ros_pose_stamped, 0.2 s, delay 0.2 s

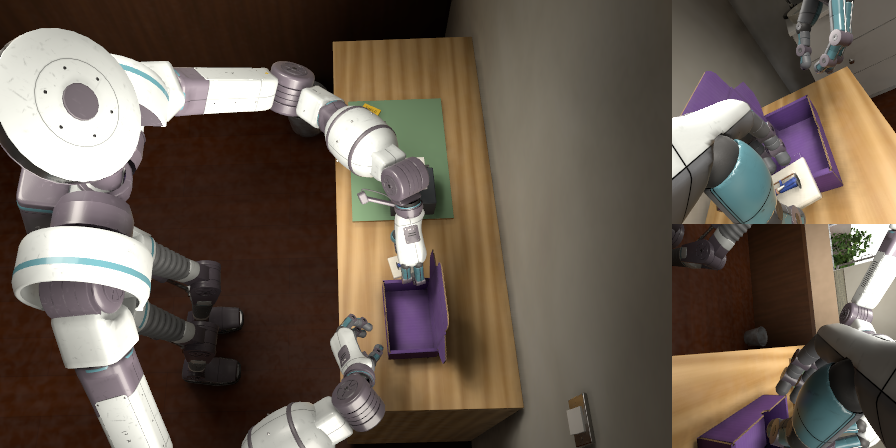R 578 -232 941, 52 39 -76, -60 80 0, 31, tips 22 33 153, 30 84 155, 6 84 154. L 672 -36 925, 0 0 -100, -23 97 0, 53, tips 22 -19 153, 30 -92 155, 6 -93 154. Base. Camera 537 -596 2393, -2 42 -91, 100 -2 -3
right_pose: {position: {x: 0.5777, y: -0.2316, z: 0.9414}, orientation: {x: -0.297, y: 0.890, z: 0.109, w: 0.328}}
right_gripper: {position: 0.0307}
right_thumb: {thumb_x: 0.0216, thumb_y: 0.0327, thumb_z: 0.1531}
right_index: {index_x: 0.0298, index_y: 0.0838, index_z: 0.1546}
right_middle: {middle_x: 0.0061, middle_y: 0.0837, middle_z: 0.1544}
left_pose: {position: {x: 0.6719, y: -0.0363, z: 0.9254}, orientation: {x: 0.118, y: -0.993, z: -0.001, w: 0.001}}
left_gripper: {position: 0.0533}
left_thumb: {thumb_x: 0.0215, thumb_y: -0.0190, thumb_z: 0.1534}
left_index: {index_x: 0.0299, index_y: -0.0924, index_z: 0.1546}
left_middle: {middle_x: 0.0055, middle_y: -0.0929, middle_z: 0.1544}
base: {forward: 0.0000, left: 0.0000, turn_left: 0.000}

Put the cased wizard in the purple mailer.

right_pose: {position: {x: 0.5778, y: -0.2318, z: 0.9415}, orientation: {x: -0.297, y: 0.890, z: 0.110, w: 0.329}}
right_gripper: {position: 0.0303}
right_thumb: {thumb_x: 0.0217, thumb_y: 0.0321, thumb_z: 0.1532}
right_index: {index_x: 0.0297, index_y: 0.0838, index_z: 0.1546}
right_middle: {middle_x: 0.0054, middle_y: 0.0841, middle_z: 0.1550}
left_pose: {position: {x: 0.6824, y: -0.1330, z: 0.9076}, orientation: {x: 0.110, y: -0.994, z: 0.003, w: 0.001}}
left_gripper: {position: 0.0388}
left_thumb: {thumb_x: 0.0224, thumb_y: -0.0315, thumb_z: 0.1522}
left_index: {index_x: 0.0298, index_y: -0.0839, index_z: 0.1535}
left_middle: {middle_x: 0.0056, middle_y: -0.0884, middle_z: 0.1534}
base: {forward: 0.0000, left: -0.0001, turn_left: 0.000}
